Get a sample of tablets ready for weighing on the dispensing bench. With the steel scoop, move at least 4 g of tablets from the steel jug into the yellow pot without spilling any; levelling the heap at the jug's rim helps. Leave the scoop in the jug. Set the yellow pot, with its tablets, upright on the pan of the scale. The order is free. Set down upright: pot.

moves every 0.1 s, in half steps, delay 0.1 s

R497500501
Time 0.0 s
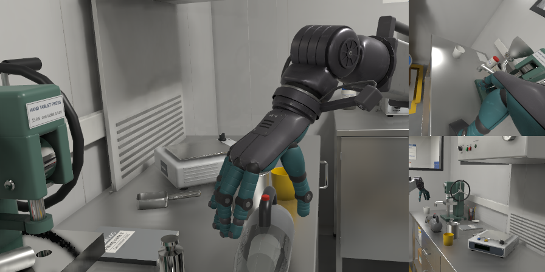C512 R522552378500600500414500449093t515490622i521603619m504605623r487605619l472601598e562508411

hold
Ri501500500r500493502l500498501
Ri502500500m501500500r500464501l501481507
Rm502500500r501442485l504457503
Rm502500500r503440464l509440482
Ri501500500r504463462l509453467
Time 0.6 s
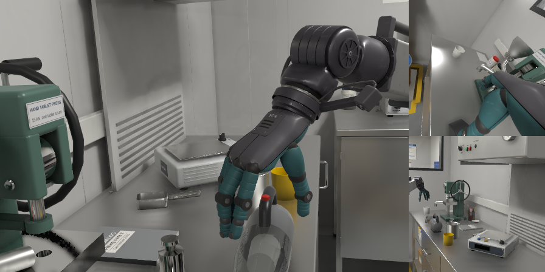C512 R522552378500600500414500449093t515490622i523603619m505605623r487569620l473580605e562508411

Rr503485473
Rr501497492l502495488
Rr500499494l502499494
R494504515500506500500t500504500i500497501m500496500
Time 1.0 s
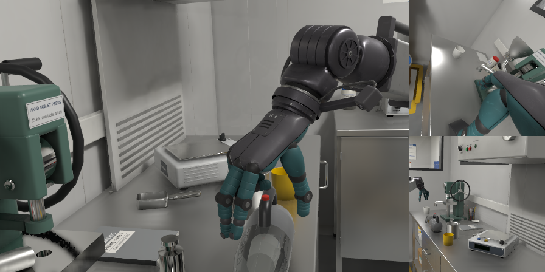C512 R522552378500600500414500449093t515490622i524603619m506605623r491532581l481533574e562508411

R486508537500514500500t500507500i500494502m500493500l501499497
R475512566501522503500t500510500i500491503m500490500r500500499
R468516587501530503500t500511500i500492502m500489500
R464520600501536503500t500511500i500491502m500489500
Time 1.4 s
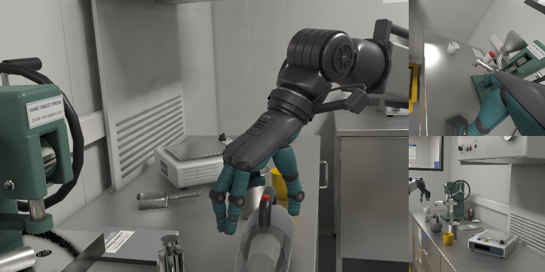C512 R519553386499600500410499457086t515497622i524597621m506598623r491531578l481532570e562510415

R465520605501538503500t500511500i500491501m500489500
R465520605503538503500t500510500i500490501m500489500
R465520605503538503500t500507500i500490500m500489500
R465520605503538503500t500505500i500489500m500489500
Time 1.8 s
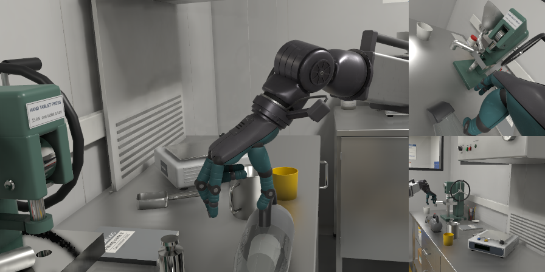C512 R512557407498600500402498482059t515511622i524585623m506584623r491531578l481532570e561514428

R466520605502538505500t500505500i500490500
R466520605502538505500t500506500i500496500m500495500
R466520605502538505500t500507500i500496500m500496500
R468522606503538503500t500507500i500496500
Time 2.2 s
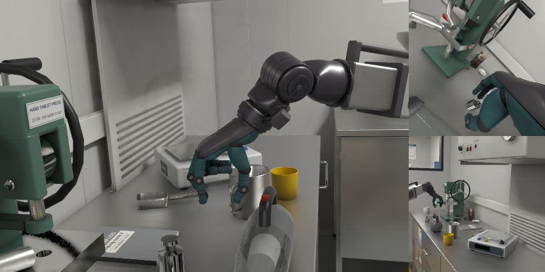C512 R505562429495600502401495510041t515518622i524574623m506573623r491531578l481532570e558518440

R468522606504540506500t500504498i499493499m500495498r500500498l501500499
R468520606504540506500t500500499i500498500m500499500r500500499l501500500
R470520607502538505500t500501500m500501500
R470520607502538505500t500510498i500496499m500496499r500499499l501500500
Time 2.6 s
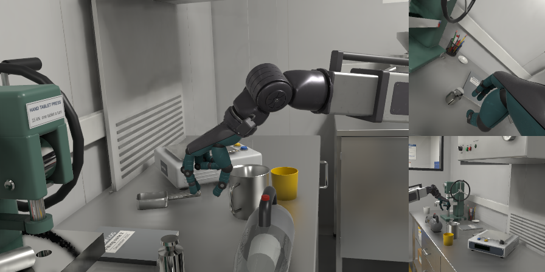C512 R499566452493600504408492537030t515524621i523568623m506568622r491531578l482532570e553523451

R473520606502538505500t500500501i500501500m500501500r500500501l500500501
R473522606504538506500t500502500i500499500m500499500r500501500
R475524607504538506500t500497501i500503500m500503501r500501500
R475522607501538507500
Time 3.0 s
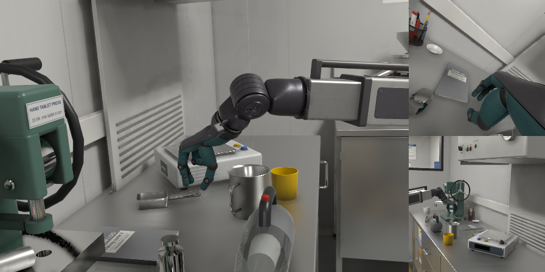C512 R493571475490599507421488561027t515527621i524568623m506568622r491531578l482532570e546527462

R475524607501536507500i500502500r500499500
R475524607503536508500
R475526605503538508500
R478528604501538507500t500499500
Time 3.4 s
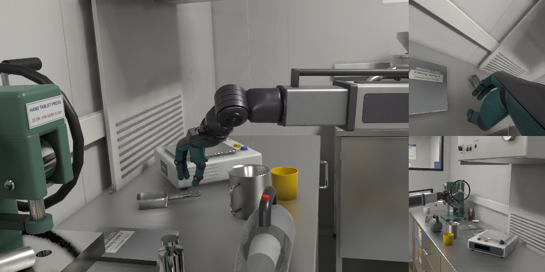C512 R488575497488599510441484579030t515526622i524570623m506570623r491531579l481532571e538532475

R480528605501536507500
R480532605503536508500
R481536603503536508500
R480540599503534508500
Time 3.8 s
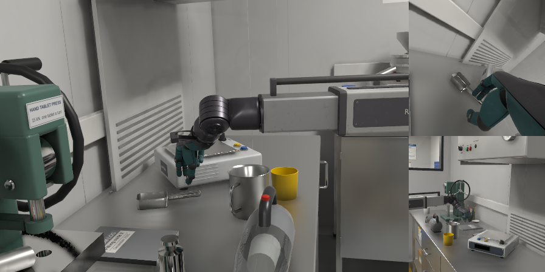C512 R484582520486598514465482592030t515525622i524570623m506570623r491531579l481532571e529538488

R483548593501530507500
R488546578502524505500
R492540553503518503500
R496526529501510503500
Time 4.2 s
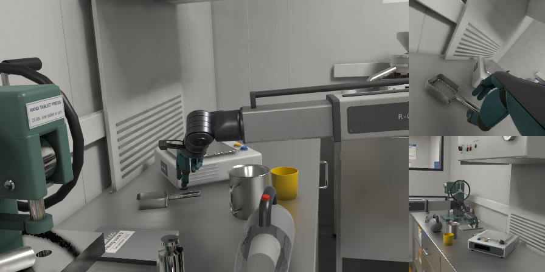C512 R481591539485597518486480597030t515525622i524570623m506570623r491531579l481532571e521547501

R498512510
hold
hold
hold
